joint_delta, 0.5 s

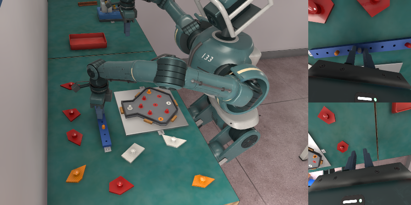R joints 147 82 -121 117 -71 110 -144, 329 -383 172, 0 0 -100, 1 -100 0, 22. L joints 115 4 -128 74 -54 67 34, 516 21 29, 0 0 -100, -34 -94 0, 22. Torso joints 252. Base. Camera 588 813 762, -26 -72 -64, -96 28 8

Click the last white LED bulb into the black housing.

L500500500500500500500478 B500500500
